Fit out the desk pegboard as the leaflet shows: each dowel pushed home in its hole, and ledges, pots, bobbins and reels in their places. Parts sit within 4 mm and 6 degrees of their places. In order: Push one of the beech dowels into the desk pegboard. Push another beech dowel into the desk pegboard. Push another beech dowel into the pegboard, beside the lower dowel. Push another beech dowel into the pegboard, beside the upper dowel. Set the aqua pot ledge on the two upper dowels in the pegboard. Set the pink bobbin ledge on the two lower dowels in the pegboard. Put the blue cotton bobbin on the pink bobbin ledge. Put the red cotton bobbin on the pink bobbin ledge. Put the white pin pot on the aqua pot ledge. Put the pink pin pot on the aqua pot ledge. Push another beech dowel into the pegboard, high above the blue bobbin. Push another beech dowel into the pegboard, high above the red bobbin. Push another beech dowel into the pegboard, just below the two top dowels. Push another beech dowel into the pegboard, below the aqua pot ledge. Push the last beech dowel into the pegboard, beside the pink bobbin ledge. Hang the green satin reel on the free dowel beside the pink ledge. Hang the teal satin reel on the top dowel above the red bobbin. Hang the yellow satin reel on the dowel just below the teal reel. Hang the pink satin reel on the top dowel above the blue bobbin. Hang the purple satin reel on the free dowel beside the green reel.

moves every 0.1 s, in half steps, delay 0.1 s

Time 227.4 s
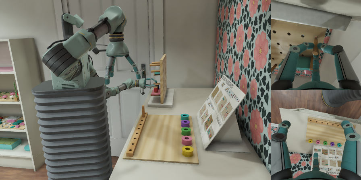C515 R480544467500600500551500586142t500418647i571541647m429541647e435518424 L539610699598500480515563576011t500513645i512493645m488494645e431613662

L518498499499502498500
L518498499
L518498499499504498500
L516496500
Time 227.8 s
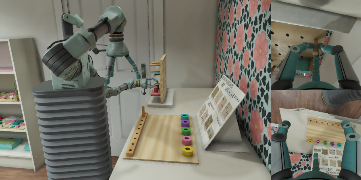C515 R480544467500600500551500586142t500418647i571541647m429541647e435518424 L542610699598500479516564575010t500513645i512493645m488494645e434612662

hold
hold
hold
hold
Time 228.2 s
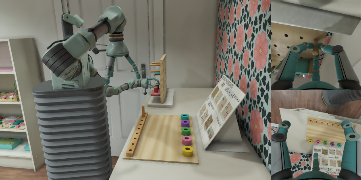C515 R479544467500600500551500586142t500418647i571541647m429541647e435518424 L544610699598499478517564575010t500513645i512493645m488493645e436611663

Lt500494497i491504496m508504496
Lt500498499i497501499m503501499
Lt500501500i501500500m499500500
Lt500502500i502499500m498499500
Lt500504500i502499500m497499500
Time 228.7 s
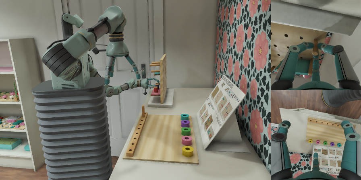C515 R479544467500600500551500586142t500418647i571541647m429541647e435518424 L544610699598499478517564575013t500514645i513492646m487493646e436611663

L497498499t500504500i503498500m497498500
Lt500513501i511494501m489494501
Lt500519501i516491501m483490501
Lt500516501i514492501
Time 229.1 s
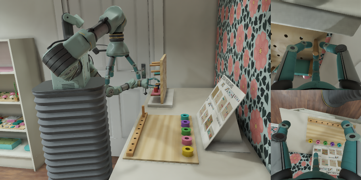C515 R480544467500600500551500586142t500418647i571541647m429541647e435518424 L545610699598499478517564575030t500524646i520488646m480489646e436611663

hold
Lt500504500
Li502499500
Lt500501500
L488496503
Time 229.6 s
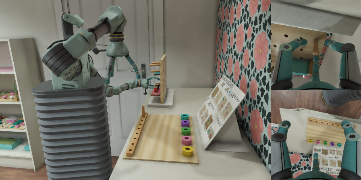C515 R480544467500600500551500586142t500418647i571541647m429541647e435518424 L544610699598499478517564575056t500537646i531482647m469482646e436611663

L477496504
L456496508502502499500
L440496506505502501500
L429496494512506504500
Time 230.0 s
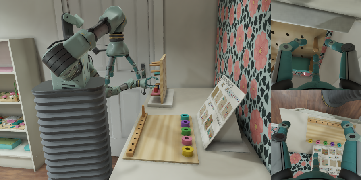C515 R480544467500600500551500586142t500418647i571541647m429541647e435518424 L542610699598499478517563575057t500537646i532482647m468482646e434612663

L427492479520512509500
L432488461525518515500
L443484448529522520500e438498528
L453482433532526525500e445488533
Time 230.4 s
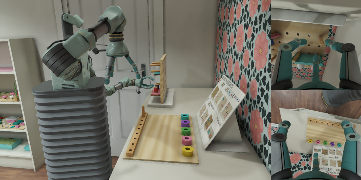C515 R479544467500600500551500586142t500418647i571541647m429541647e435518424 L530609697596506474518557580057t500537646i532482647m468482646e422614666

L458478423531528528500
L461474409531532528500
L464472398529532529500
L468470384528532527500
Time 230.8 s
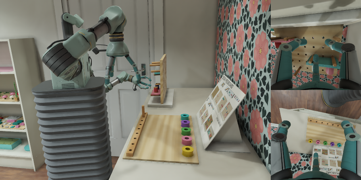C515 R480544467500600500551500586142t500418647i571541647m429541647e435518424 L522606683588528461524544586057t500537646i532482647m468482646e413612672

L471468375526532528500e493458551
L475464366526530528500e512454551
L477462362525528529500e533448550
L480462358525526527500e549444547
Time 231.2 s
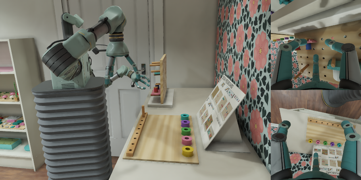C515 R479544467500600500551500586142t500418647i571541647m429541647e435518424 L517602663574548453533535588057t500537646i532482647m468482646e410605680

L482464357523524526500e570442539
L483466359522522524500e588444529
L486468364522520524500e605446516
L488468367522518522500e618446499
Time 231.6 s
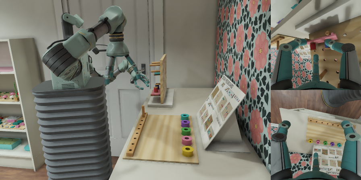C515 R480544467500600500551500586142t500418647i571541647m429541647e435518424 L514597639560564452540528587057t500537646i532482647m468482646e420597687

L489470373522516522500e628448484
L490472375521514520500e635446468
L492474374521514520500e641444455
L493476371524514521500e648438439
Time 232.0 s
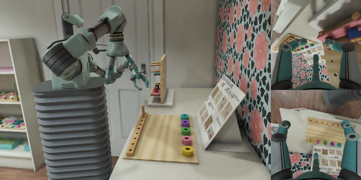C515 R480544467500600500551500586142t500418647i571541647m429541647e435518424 L512593618547576456544522587057t500537646i532482647m468482646e439588685

L492478367527516521500e650430424
L492482362530516522500e650420405
L492486358531516524500e645414387
L492492355533518524500e635412367
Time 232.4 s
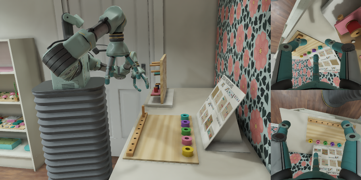C515 R480544467500600500551500586142t500418647i571541647m429541647e435518424 L511591599536586464549516586057t500537646i532482647m468482646e463577674

L491500354534518526500e619414353
L490508356535520528500e601422341
L488518360535522528500e581434332
L487528366533522527500e558456329
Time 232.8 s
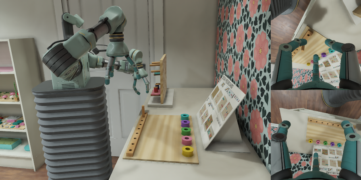C515 R480544467500600500551500586142t500418647i571541647m429541647e435518424 L509592573517597481557506582057t500537646i532482647m468482646e484563651

L486536373531522524500
L486538392524522521500
L486534415518518515500
L490524448510512508500
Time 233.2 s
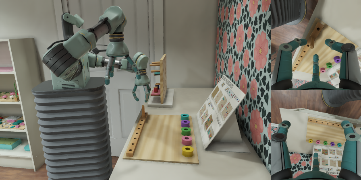C515 R480544467500600500551500586142t500418647i571541647m429541647e435518424 L507598553502600497566501575057t500537646i532482647m468482646e491556624

hold
hold
hold
hold
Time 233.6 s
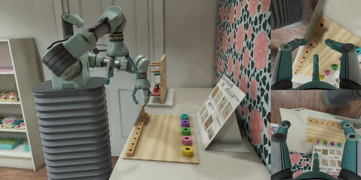C515 R480544467500600500551500586142t500418647i571541647m429541647e435517424 L506600548500600500569500572057t500537646i532482647m468482646e492556616

hold
L497512499500500500500t500492500i492504500m507504500
L497530502t500488500i489506500m510506500
L497546502t500488500i489506500m510506500
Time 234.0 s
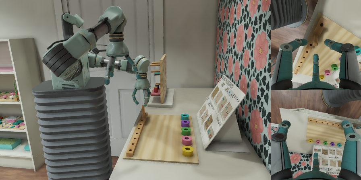C515 R480544467500600500551500586142t500418647i571541647m429541647e435518424 L506601548500600500569500572050t500533647i528483647m471484647e492557616

L498550504t500488500i489506500m510506500e487552494
L497540502t500488500i489506500m510506500e489544493
L497526502t500499499i497502499m502501499e491532493
Lt500495498i492505496m508504497
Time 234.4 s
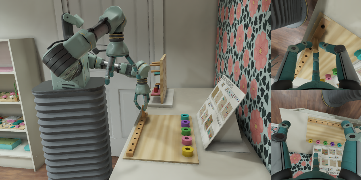C515 R480544467500600500551500586142t500418647i571541647m429541647e435518424 L506609548500600500569500572020t500518647i516491647m483491647e490564615

Lt500498500i499501499m502501500
L497484502t500495499i495503498m505503498
L499468505t500493497i492505496m508505496
L500452519497496499500t500491496i488507494m511507494
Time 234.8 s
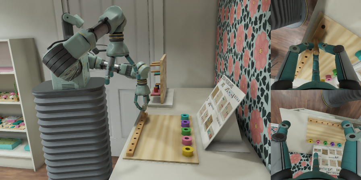C515 R480544467500600500551500586142t500418647i571541647m429541647e435518425 L506609548500600500569500572013t500515646i512493645m487492645e489565615

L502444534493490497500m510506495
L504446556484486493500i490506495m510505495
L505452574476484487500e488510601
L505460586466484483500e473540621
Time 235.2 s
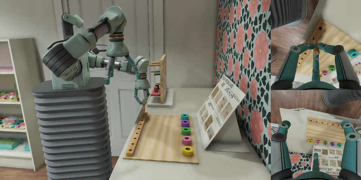C515 R480544467500600500551500586142t500418647i571541647m429541647e435518425 L507601553502600495565502576011t500514645i510494645m488493645e491560621

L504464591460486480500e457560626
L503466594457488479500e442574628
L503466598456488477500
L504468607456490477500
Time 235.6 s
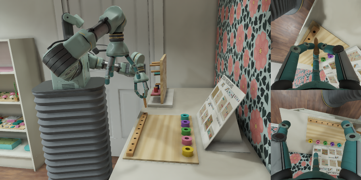C515 R480544467500600500551500586142t500418647i571541647m429541647e435518424 L508595567514595473560513579011t500514645i510494645m488493645e485567642

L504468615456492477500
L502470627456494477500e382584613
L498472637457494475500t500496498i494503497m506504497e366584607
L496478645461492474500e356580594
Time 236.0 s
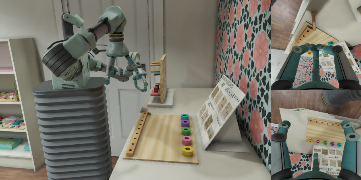C515 R480544467500600500551500586142t500418647i571541647m429541647e435518424 L510590585527583451559526577000t500509643i505498642m493496642e470580663

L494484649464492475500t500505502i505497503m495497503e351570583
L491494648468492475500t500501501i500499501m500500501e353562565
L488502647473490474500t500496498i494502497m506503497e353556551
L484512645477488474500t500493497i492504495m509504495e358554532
